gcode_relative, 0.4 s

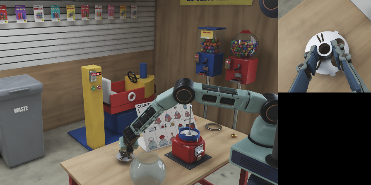R 683 268 796, 59 -30 -75, -47 -88 -1, 32. Base. Camera -409 1074 1604, 73 -61 -31, -64 -77 0

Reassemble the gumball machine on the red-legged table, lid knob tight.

G91 G1 X-13.2 Y-15.9 Z49.3 A6.5 B-0.4 C-16.9 S22.1
